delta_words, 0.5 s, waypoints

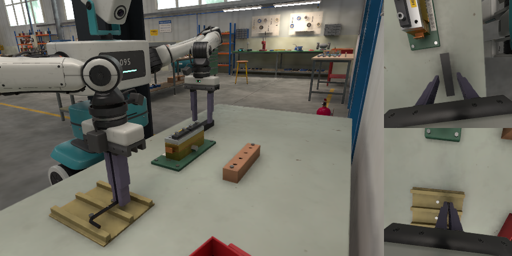R -157 307 452, 0 100 0, 83 0 -56, 5. L 32 289 948, 0 100 0, -85 0 52, 56. Base. Camera 1137, -1 33 95, 100 3 0

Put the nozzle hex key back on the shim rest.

R down 6 tipaway 0 close 5 L down 4 near 1 tipaway 0 B500500500
